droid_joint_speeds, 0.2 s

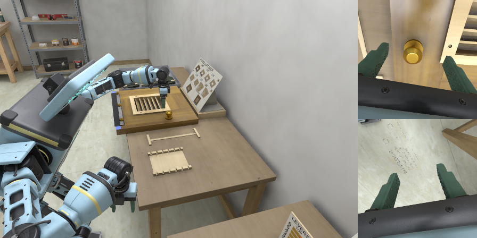R joints 129 66 -88 124 98 -96 -31, 421 -299 936, 0 0 -100, 100 -1 0, 62. L joints 126 63 -82 77 89 -103 -160, 549 490 965, 0 0 -100, -11 99 0, 90. Torso joints 354. Base. Camera 590 -861 1712, 4 84 -54, 100 -3 4

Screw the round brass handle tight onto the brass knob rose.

done
